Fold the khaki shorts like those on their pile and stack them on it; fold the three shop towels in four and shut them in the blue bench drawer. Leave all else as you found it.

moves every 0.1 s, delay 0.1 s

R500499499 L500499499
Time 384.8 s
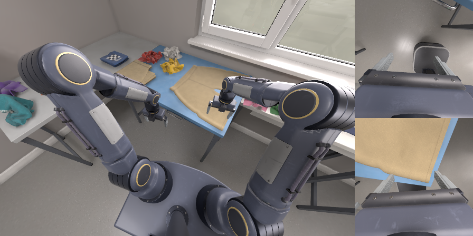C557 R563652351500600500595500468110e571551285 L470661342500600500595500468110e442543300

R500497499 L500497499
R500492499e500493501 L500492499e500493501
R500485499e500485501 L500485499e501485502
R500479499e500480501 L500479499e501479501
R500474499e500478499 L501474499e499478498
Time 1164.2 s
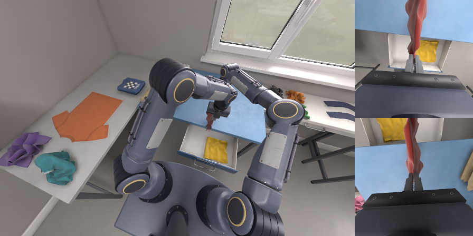C557 R567654378499600497405500531003e592589307 L556655346503600509595500469003e499554307

hold
hold
hold
hold
hold
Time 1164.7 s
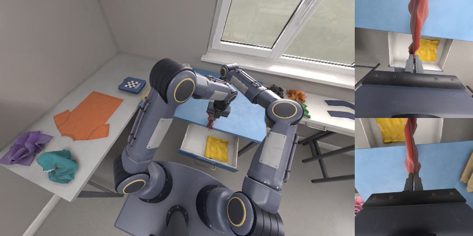C557 R566655377499600496405500531003e592589305 L556655346503600508595500469003e498554306

hold
hold
hold
hold
hold
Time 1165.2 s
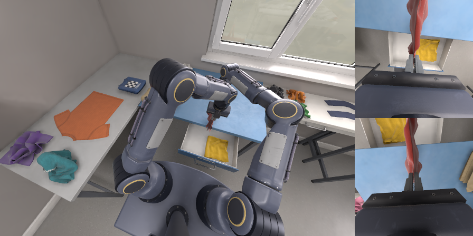C557 R566655377499600496405500531003e592589305 L556655346503600508595500469003e498554306

hold
hold
hold
hold
hold
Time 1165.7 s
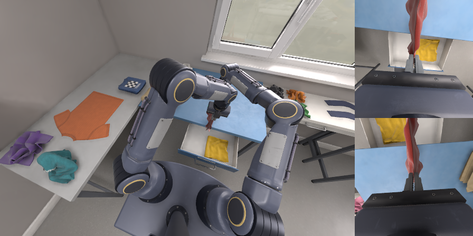C557 R566655377499600496405500531003e592589305 L556655346503600508595500469003e498554306

hold
hold
hold
hold
hold
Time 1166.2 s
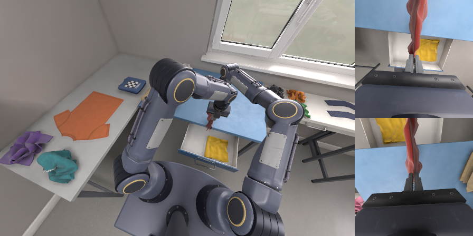C557 R566655377499600496405500531003e591589305 L556655346503600508595500469003e498554306

hold
hold
hold
hold
hold
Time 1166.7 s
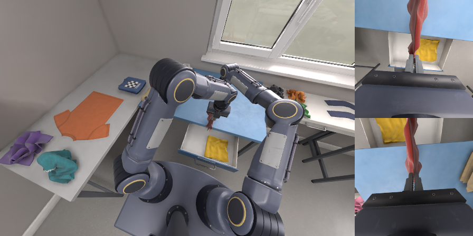C557 R566655377499600496405500531003e591589305 L556655346503600508595500469003e498554306

hold
hold
R497499498 L497499498
R485499493 L485499493
R471499487 L471499487
R465499485 L464499485
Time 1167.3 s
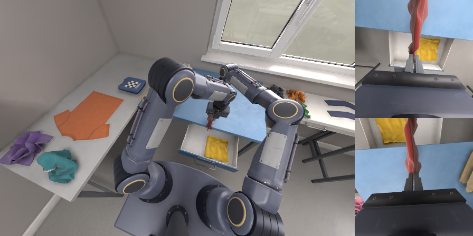C557 R564655376498600496405500531003e591588305 L553655345503600508595500469003e496552305

R465500486 L465500485
R468501487500501500500 L468501487500501500500
R468501487 L468502488
R470501489 L469502489
R470502490 L470502489
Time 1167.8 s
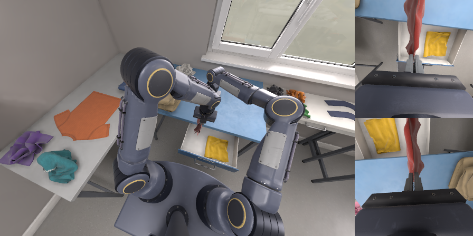C557 R545655369499600497405500532003e586584306 L534656337503600508595500468003e483544300

R472503491 L471502490
R472503491 L472502492
R474503493e489504506 L474502493
R475503495 L475503494
R475506496 L475507496
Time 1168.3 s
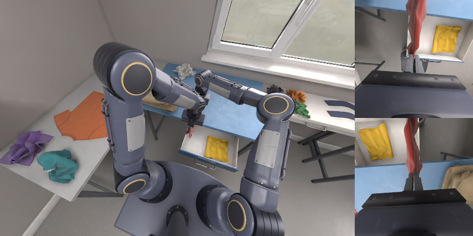C557 R532657365499600496405500532003e581584308 L521657333503600508595500468003e475541298

R475510497 L474510497
R474515498 L474514497
R474519498 L474518498
R476521498501500500500 L476522498
R480522499 L479523498
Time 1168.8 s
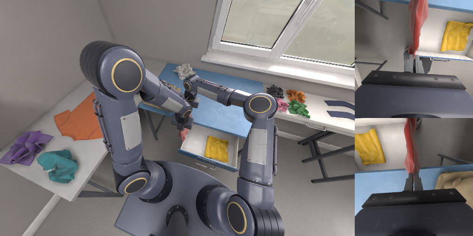C557 R517665364499600496405500532003e570589313 L506665332503600508595500468003e471542301

R485521499 L484521499
R490519499 L490518499
R495515499 L496515499
R499513499 L499513498
R501512499 L500512498
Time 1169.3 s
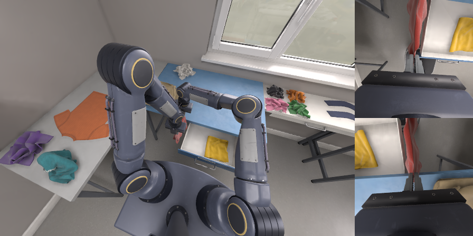C557 R511675364499600497405500532003e566593315 L500675332503600508595500468003e475545306

R501512498 L500512499
R500510499 L500510499
R500508499 L500508499
R500504499e502507501 L500504499
hold
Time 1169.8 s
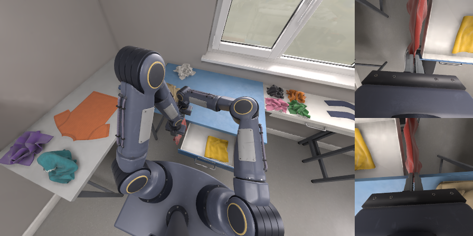C557 R511681364499600497405500532003e566597316 L500682332503600508595500468003e481549310

hold
hold
hold
hold
R501499499 L501500498
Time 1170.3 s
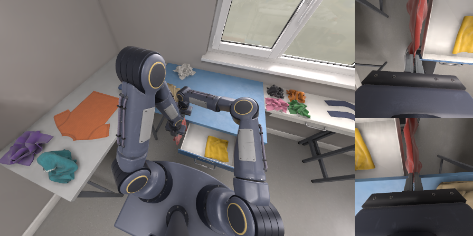C557 R511681364499600497405500532003e566597316 L500681332503600508595500468003e481548310

hold
hold
hold
hold
hold
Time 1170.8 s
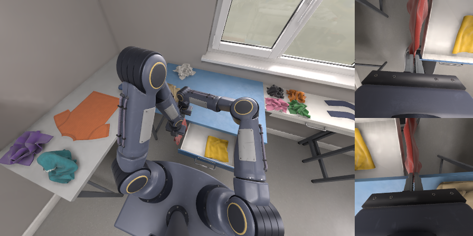C557 R511681364499600497405500532003e566597316 L500682332503600508595500468003e481548310

R507500496501500502500 L507499496501500502500
R515500494501500504500 L514499494501500504500
R519499493502501505500 L519499493502500505500
R517499493502500505500 L518500493502499505500
R516500493501500504500 L517500493501499504500
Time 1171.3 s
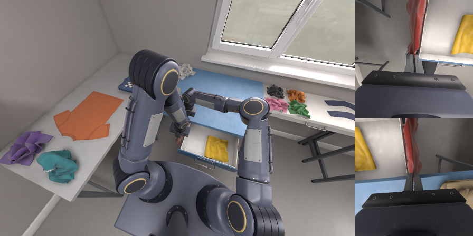C557 R517681361492600499406493532003e576595313 L507682330497599511595507469003e491549304

R517500494501500504500 L516500494501500504500
R516500494501500504500 L515500494502500504500
R516500494502500504500 L516501493502500504500
R515502494502500504500 L516502493501500504500
R516503494501500504500 L516503494501500504500
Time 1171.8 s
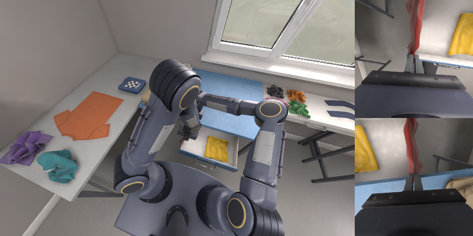C557 R526682359485599502406485532003e588594309 L516682327489599513594515469003e502551298

R516506494501500504500 L516506494501499504500
R516508494502501504500 L516508493502499504500
R516509494502501504500 L515510494502500504500
R516511494501500504500 L515511494501500504500
R514512495501500504500 L514512494501500503500
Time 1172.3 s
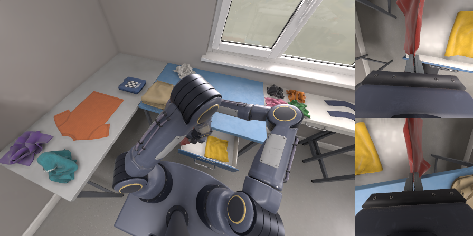C557 R535687356478597504408478532003e599596304 L524687324481597515593523471003e514558293

R511512495501500504500 L512511495501500503500
R510511495501500503500e516513493 L511511495501500503500
R510512496501500503500e515513493 L510512496501500503500
R509512497502500503500 L509513496501499503500
R509513496501500503500 L508513496501499503500
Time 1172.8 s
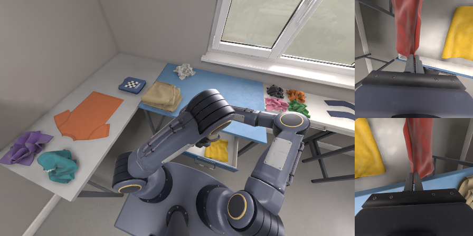C557 R541694354471596506410471532003e606602301 L530694322475595517591529472003e523566290

R508513496501500503500 L508513496502500503500
R508514497501500503500 L508514496502500503500
R507515497501501503500 L507515497501500503500
R506516497501501503500 L506516497501500503500
R505516497502500503500 L505516497501500502500
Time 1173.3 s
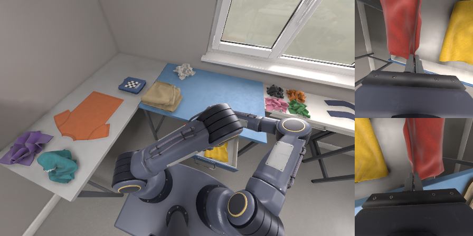C557 R545701352467594508412466532003e610607298 L534701321470593519590535473003e529573288

R505516497502500503500 L504515497501500502500
R502509499 L502509499
hold
R498499500
hold
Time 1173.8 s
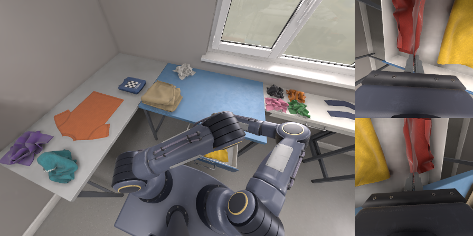C557 R546706352463593509413462531003e613612296 L536707320467592520589537473003e533580286

hold
hold
hold
R498499500 L498500500
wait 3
R502503498500500501500 L502503498500500501500
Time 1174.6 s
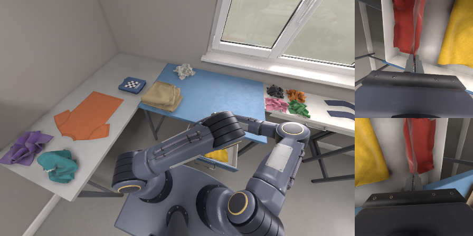C557 R546706352464593509413462531003e613612297 L535707320467592520589537473003e533580287

R505507497 L505507497500500502500
R507509497501500502500 L507508496501500502500
R507509497501500502500 L507508497501500502500
R507508497501500502500 L507509497
R507508497 L506509497500499501500
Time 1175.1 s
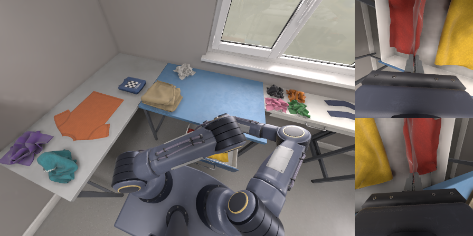C557 R549711351461591510414460531003e616617294 L539711319464591521588540474003e536586285

R507509497500500501500 L507508497501499501500
R507509497500500501500 L507508497501500501500
R507508497501500501500 L507509497
R506508497501500501500 L506509497500500501500
R506509497 L506508497
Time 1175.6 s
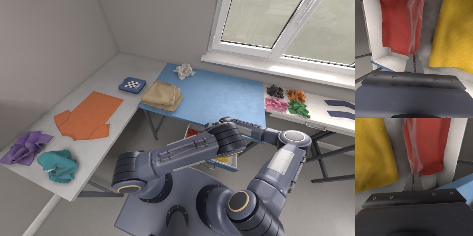C557 R553715350459591511415458530003e618620291 L542715318463590521587542474003e538591284

R506509497 L506508497
R506508497 L507509497
R506508497501500501500 L506509497501500501500
R503504498 L503504498
L500501499500500500500
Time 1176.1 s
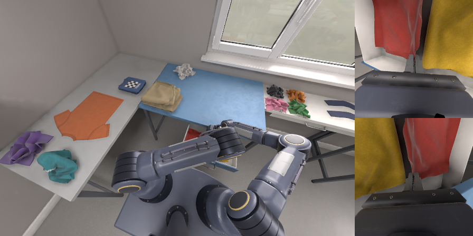C557 R557720348457590511415456530003e620625288 L546721316461589522586544475003e541598283

R499499500
hold
L500499499
hold
R500499499 L502499499
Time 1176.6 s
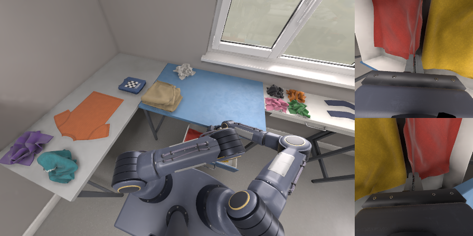C557 R557720348457590511415456530003e620625288 L547721316461590521586544475003e540598283

R501498499 L505498498
R502498498 L506498497
R502498498500500501500 L506498497501500501500
R502499498 L505498498
R502499499 L506498498
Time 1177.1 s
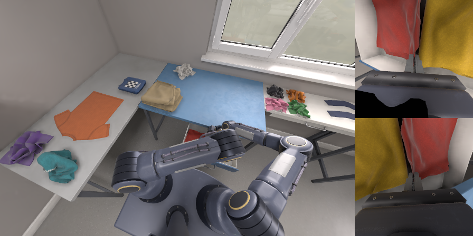C557 R559720348457589511416455530003e622625287 L550720315460589522586544475003e541599282

R501498499 L505499498
R501498499 L505499498500500501500
R501499499 L503499498
R500499499
hold
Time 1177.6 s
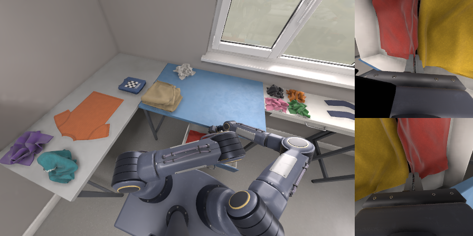C557 R560720347457589511416455530003e622625286 L552720314459589522585546475003e541600282

hold
R499500499500500501510 L499499500500500500505
R499499499500500501505
Re502503497
R499499500 L499499499
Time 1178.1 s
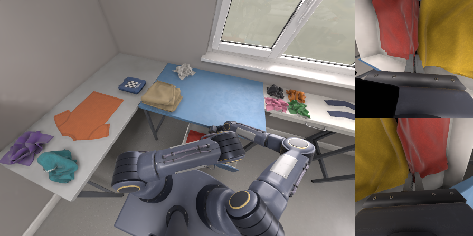C557 R560719347456589511416454530013e623625286 L552720315459589522585546475003e541600282

hold
hold
R499499499500500500508 L499499500500500499507
R500498499 L500498500
R500498499501500499515 L500498499500500500508
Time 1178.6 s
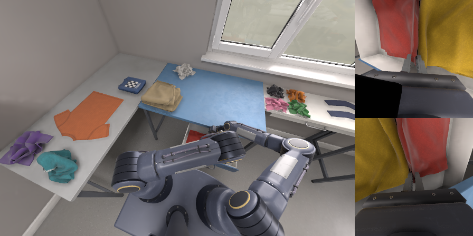C557 R560719347456589511416454530006e623625286 L552719314460589522586545475014e541600282

R500497499 L501498499
R501497499500500500500 L501497499
R503496499 L502496498
R504495498 L504495497
R506492497 L506493497
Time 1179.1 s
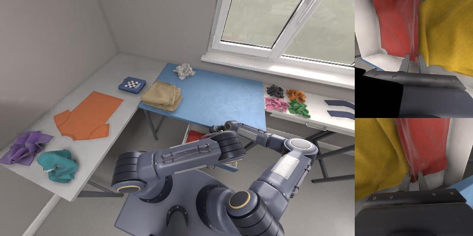C557 R561718347456589512416454530021e623624285 L554718314459589522586545475022e541599281

R508491497500500500503 L508491497500500500503
R508490497 L508490496500500500503
R507490496 L508490496
R507488497500500499500 L507488497500500499500
R506487497500500498500 L506487498500500498500
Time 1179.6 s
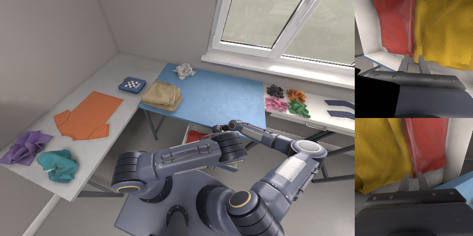C557 R566712345456589512416455530024e626620281 L559712312460589522586545475025e541596280

R505484498499500497500 L504485498499500497500
R504483498498500496500 L504483498498500496500
R505481498498500495500 L504481499498500495500
R506480497498500495504 L502480500499501495504
R508478496498502495500e501480495 L499477501499501494500
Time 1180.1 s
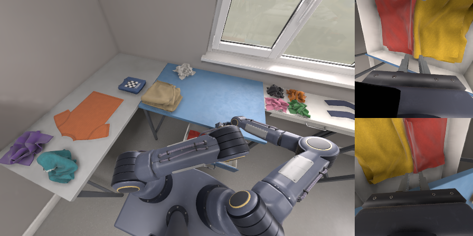C557 R569703344463592509413462531024e626610281 L561703312467592520589538473025e537587281

R511476496498504495507 L496475502498501494506
R515472495497508494500 L493473504498502492500
R517471495497511493503 L490472505498503491503
R519469494496514493500 L488469506498503491500
R521469494495516494500 L487469506498504491503
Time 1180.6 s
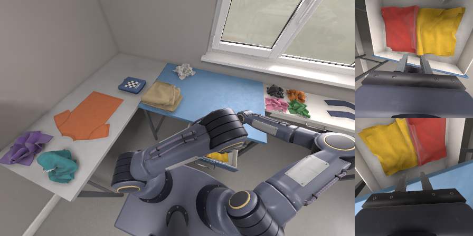C557 R578689342475596509416474547035e625594277 L558689314482597517592523468034e527569284

R521470494495517495500 L485470507499504491500
R521471493495518495505 L483471508499504491503
R519474493495517496500 L483474508499504493500
R518478494495516497500 L484477508500503495500
R516482494495515498500 L484482509500503496500
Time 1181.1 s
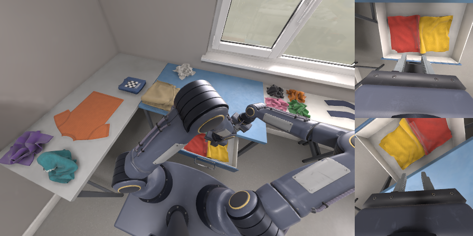C557 R589675338485599507434485573040e622580270 L550675319497599516592509461040e511553288

R515483494496515499500 L483484509500503497500
R513484494497514500500 L483484509501503498500
R513484494496514500503 L482484510501503498500
R513485494496515500500e500493492 L481485511501502498500
R512485494496515500500 L480486512501502498503
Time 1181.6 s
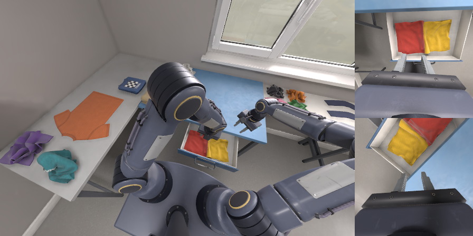C557 R597667336487599503456491590043e621574265 L541667324503598517590505457040e498546291

R513486493497515501500 L479486512501503498500
R512486493497515501500 L478486513501503497500
R511487492496515502500 L477487514501503497500
R511487492497515502500 L477487515501503498500
R510488493498515503500 L476489515501502499500
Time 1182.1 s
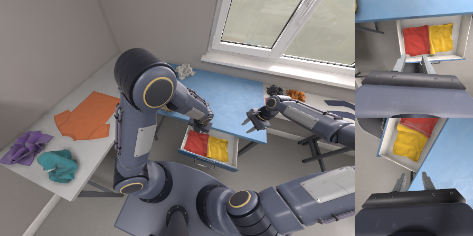C557 R604660332485599501481496598043e620570261 L531660331508598518588502452043e486542293

R509489493498515503500 L476490516501502499500
R509491492498515503500 L474491517501503498500
R508492493498515503500 L474492517501503498500
R508493492499515504500 L473493517502503499500
R508494492500516504500 L472494518502503499500
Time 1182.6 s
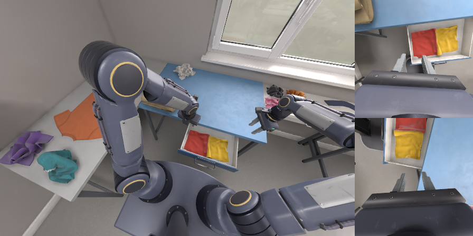C557 R609655328479598503512499599043e620566254 L517655341512597520585500447043e469539296

R507495492500516504500 L471496518502502499500
R506497493500515503500 L473497518501502499500
R504499495500510502500 L482499511501502499500
hold
hold
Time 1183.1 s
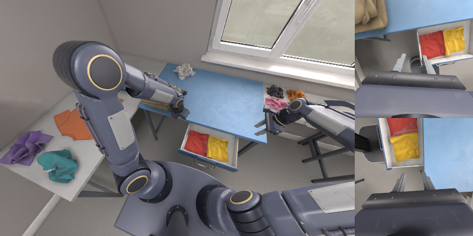C557 R613654326476597508533500595043e620564250 L507654348515597521583500444043e461539298

R499499499 L500499499
R497501498500500499509
R488512497499500497500
R479524495498500494516
R474530494498499493500
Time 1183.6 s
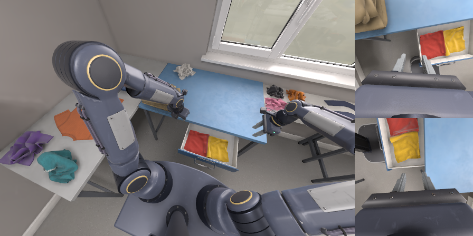C557 R608660325480598507532500595043e619564252 L507654348515597522583500444043e461539298

R475530494498500493523e499505516
R477531494498500494500e499507519
R479529495498500495507
R480528495499500495500
R482528496499500495507
